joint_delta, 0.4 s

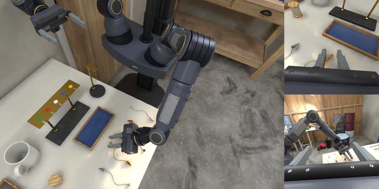R joints 10 20 7 103 67 77 61, 445 -56 1145, 3 100 -7, 100 -4 -3, 110. L joints 17 51 -11 86 65 50 47, 591 229 823, 43 -69 -59, -85 -53 0, 28. Torso joints 478. Camera 738 402 1527, -50 -24 -83, -55 83 9

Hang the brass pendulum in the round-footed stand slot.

L503509504499506494491500
